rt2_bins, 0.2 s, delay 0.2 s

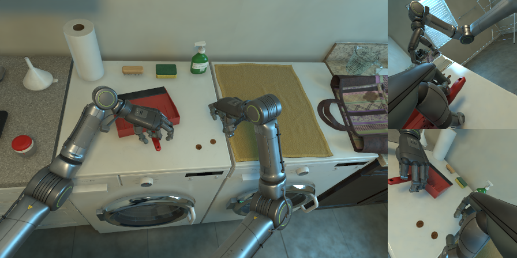R 650 -493 1021, 0 0 -100, 91 42 0, 28, tips 19 24 128, 19 88 130, 7 52 88, -12 48 79, -25 46 72. L 647 -263 944, -11 -28 -96, 22 93 -29, 42, tips 18 -14 148, 25 -50 76, 5 -98 149, -15 -101 145, -33 -107 129. Camera 146 -244 1773, 54 -17 -82, -12 -99 12

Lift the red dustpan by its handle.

0 128 128 128 128 128 128 192 128 128 128 128 128 128 128 128 128 128 128 128 128 128 128 128 128 128 128 128 128 169 128 126 127 128 128 128 128 135 128 128 136 128 126 129 128
